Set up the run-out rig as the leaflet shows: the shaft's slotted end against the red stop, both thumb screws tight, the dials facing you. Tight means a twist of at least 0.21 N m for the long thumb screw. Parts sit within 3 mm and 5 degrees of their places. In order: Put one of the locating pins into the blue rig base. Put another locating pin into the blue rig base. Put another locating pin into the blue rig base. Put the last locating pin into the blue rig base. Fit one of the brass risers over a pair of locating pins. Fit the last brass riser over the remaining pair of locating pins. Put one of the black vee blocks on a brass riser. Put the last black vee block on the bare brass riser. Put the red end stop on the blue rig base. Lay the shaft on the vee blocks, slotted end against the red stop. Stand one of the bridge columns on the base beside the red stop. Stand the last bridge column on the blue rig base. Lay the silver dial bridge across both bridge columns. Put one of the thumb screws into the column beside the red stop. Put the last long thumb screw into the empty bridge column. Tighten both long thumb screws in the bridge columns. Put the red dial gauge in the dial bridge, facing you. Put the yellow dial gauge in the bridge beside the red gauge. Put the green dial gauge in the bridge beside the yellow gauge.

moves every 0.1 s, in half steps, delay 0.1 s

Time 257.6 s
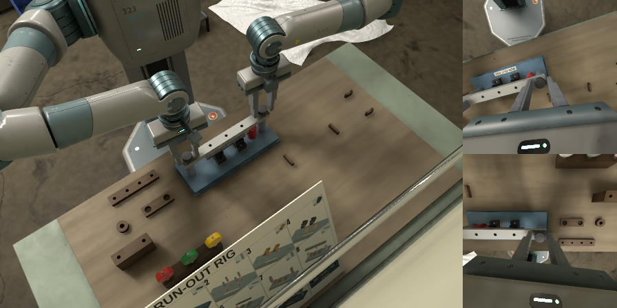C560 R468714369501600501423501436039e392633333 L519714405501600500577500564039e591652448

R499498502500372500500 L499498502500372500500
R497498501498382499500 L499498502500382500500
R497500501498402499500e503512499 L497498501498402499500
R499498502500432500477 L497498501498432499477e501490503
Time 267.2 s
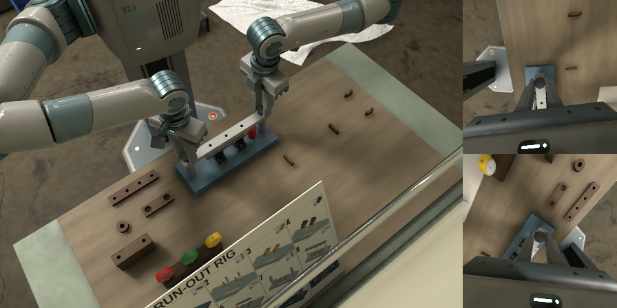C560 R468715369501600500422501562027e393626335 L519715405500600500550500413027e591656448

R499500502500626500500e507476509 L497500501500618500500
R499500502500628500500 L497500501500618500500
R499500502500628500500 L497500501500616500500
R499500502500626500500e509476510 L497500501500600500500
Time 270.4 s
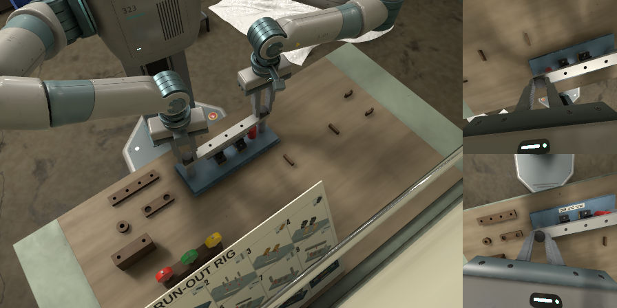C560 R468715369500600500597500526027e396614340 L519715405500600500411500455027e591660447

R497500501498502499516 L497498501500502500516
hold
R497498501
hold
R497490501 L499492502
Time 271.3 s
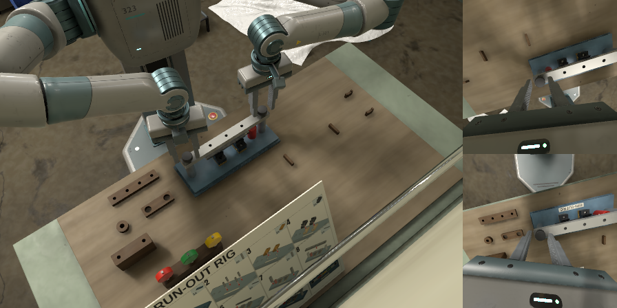C560 R468711368500600500596500527043e393612341 L519711406500600500410500455043e591657448

R490474458500464500500e470510495 L551460541501498498500
R490490449500458500500e469520490 L574476558
R489498444500456500500 L589484568
R490500443500456500500 L594490572
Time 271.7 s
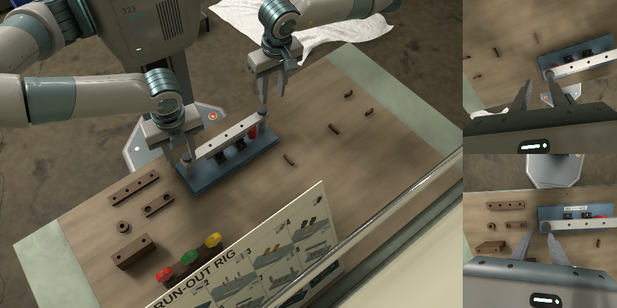C560 R467707360500600500587500548043e387614340 L529704413500600500411500454043e597655465

R489500444500456500500 L596490573
R487500444498456499507 L592490572
R487500444498454499500 L589490568
R487502444500454500500 L577494562
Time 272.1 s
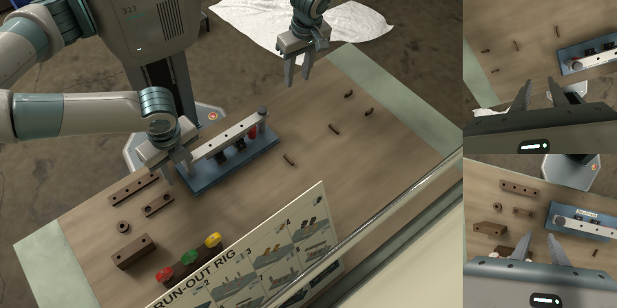C560 R465707349500600500570500571050e382619338 L547703426500600500411500454043e601656492

R488502442500456500500 L564500550
R488502442500456500500 L545506534
R487502444498456499500e490518494 L524512520
R487502444498454499500e491516495 L508512507
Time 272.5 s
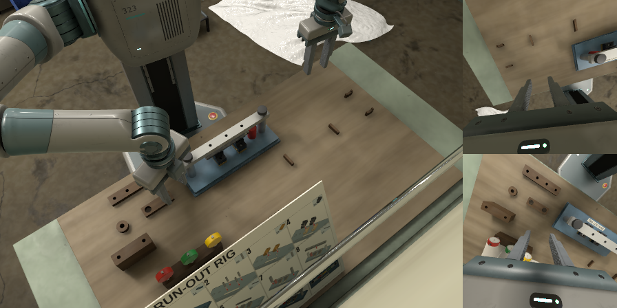C560 R463707339500600501547499588050e379623336 L558703434500600500411500454043e600657506

R487502444498454499500
R487502444498454499500 L497502501
R487500444498456499500
R487500444500456500500
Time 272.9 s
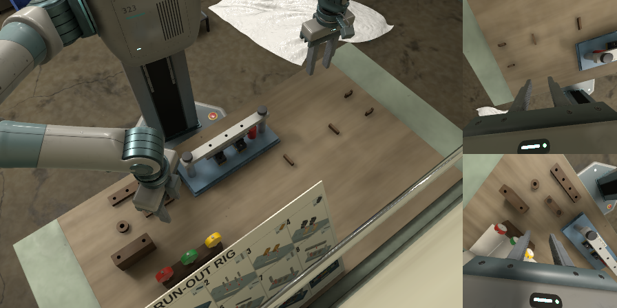C560 R461708328500600500520500598050e377627335 L559705435500600500411500454043e600657506

R487502444500456500500
R490502443500456500500
R489500444498454499500
R487500444498454499500
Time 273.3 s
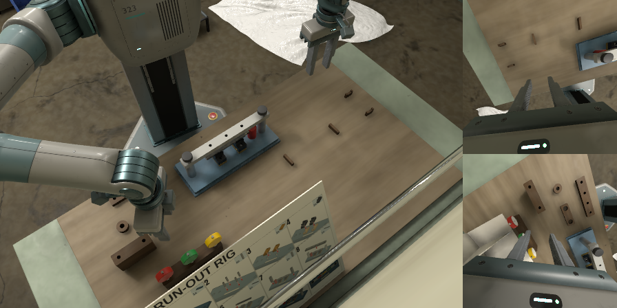C560 R460708317500600501492499600050e376631334 L559705435500600500411500454043e600657506

R487500444498454499500
R487502444498456499500
R489502444498456499500e512512496
R488504446497456501500
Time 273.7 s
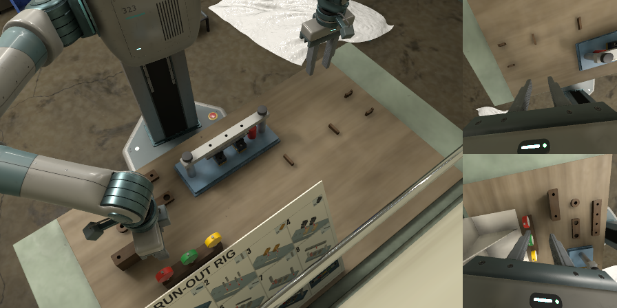C560 R458709307501600500463500593050e377634333 L559705435500600500411500454043e600657506

R490506449499458502500
R492510460500468500500
R494516476500480500500
R495516490
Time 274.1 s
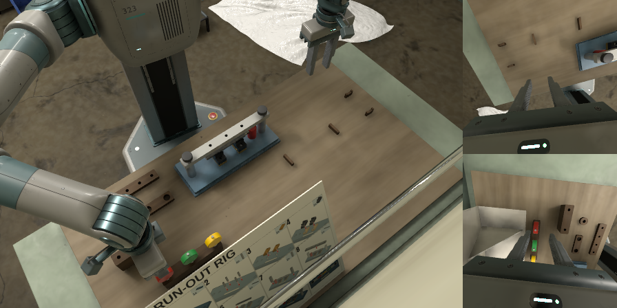C560 R456710298500600501442499582050e379636333 L559705435500600500411500454043e600657506

hold
R497502501498500499500
hold
R497498501
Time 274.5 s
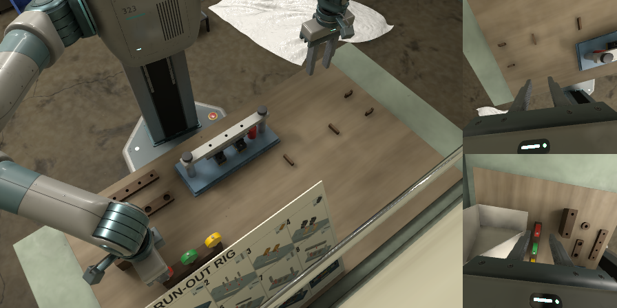C560 R456712297500600500440500580050e379637333 L559705435500600500411500454043e600657506

hold
hold
R499510504
R500524506500502500500
R498538506
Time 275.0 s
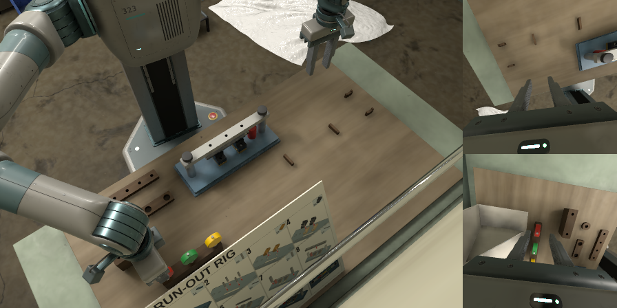C560 R456713297500600500440500580050e379638332 L559705435500600500411500454043e600657506

R499546504
R499550504
R499550502
R501550498
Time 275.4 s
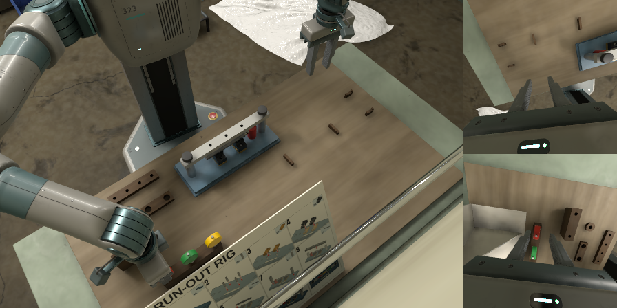C560 R456722298500600500441500581050e379642332 L559705435500600500411500454043e600657506

R502544494
R505536491
R506522490
R505510493
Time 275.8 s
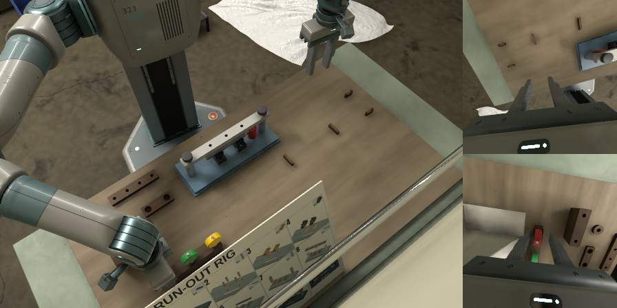C560 R457730296500600500441500581050e381647331 L559705435500600500411500454043e600657506

hold
hold
R497498501
R497498501500500500460
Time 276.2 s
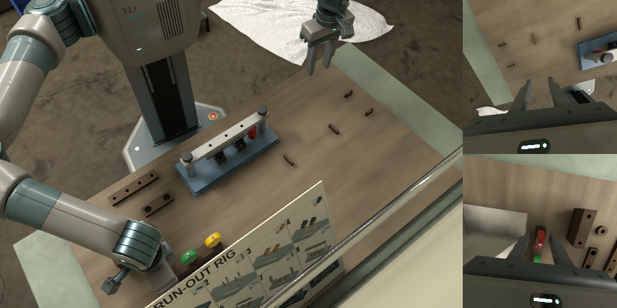C560 R458731296500600500441500581050e382647331 L559705435500600500411500454043e600657506

R497498501500500500460
R499498502500500500475
hold
hold
R497498501
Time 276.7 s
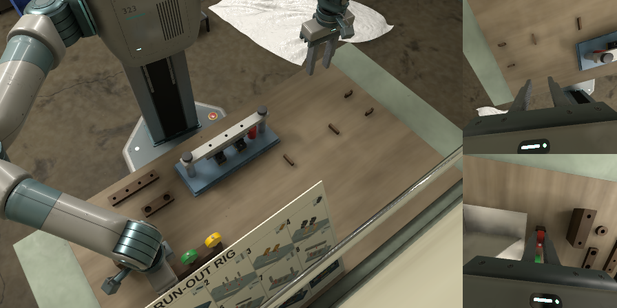C560 R458731296500600500441500581015e382647331 L559705435500600500411500454043e600657506

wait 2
R497498501500488500500e506496500
R497498501500474500500
R499498502500452500500
R499498502500434500500
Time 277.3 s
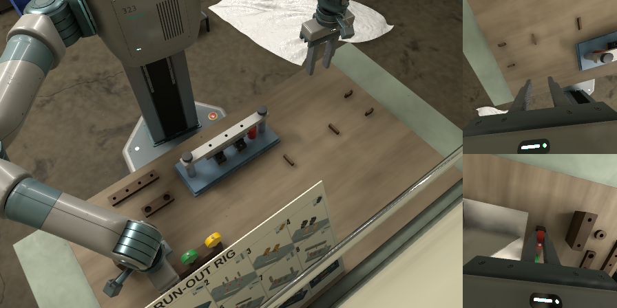C560 R458731296500600500430500571015e382646331 L559705435500600500411500454043e600657506

R498498499500424500500
R498494499501424498500
R497480501501440498500
R499460502498458499500
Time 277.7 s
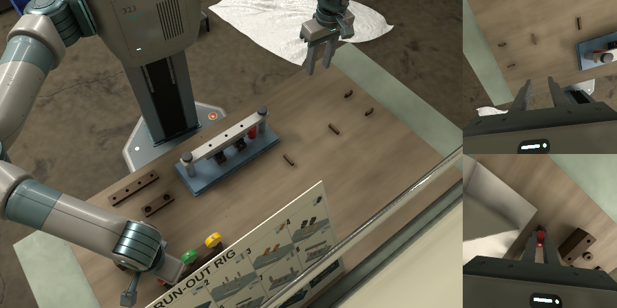C560 R458730296500600501406500533015e381648331 L559705435500600500411500454043e600657506

R499446502498478499500
R499442502
R497442501
R497440501e505470504
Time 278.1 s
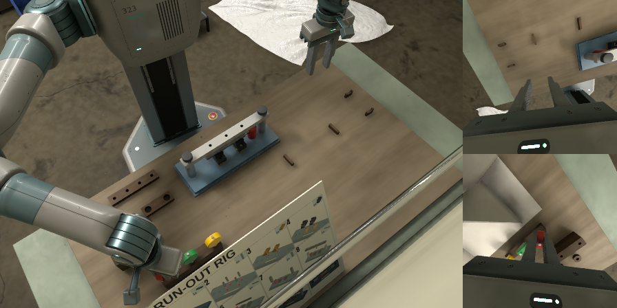C560 R458720296500600500403501523015e380643331 L559705435500600500411500454043e600657506

R500436506500502500500e509462505
R504434517500504500500
R514426537500508500500
R525424559502512501500
